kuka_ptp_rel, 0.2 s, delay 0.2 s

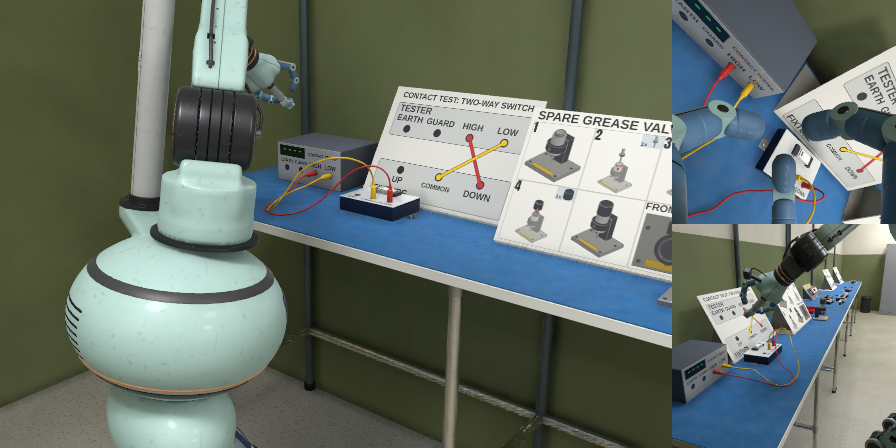R joints -74 38 82 -73 49 164, 335 616 255, 73 24 -64, 55 -76 34, 30, tips 0 -23 133, 19 11 133, -20 11 132. Torso joints 265. Base. Camera -330 -1081 513, 40 86 -30, 91 -42 0

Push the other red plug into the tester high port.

END
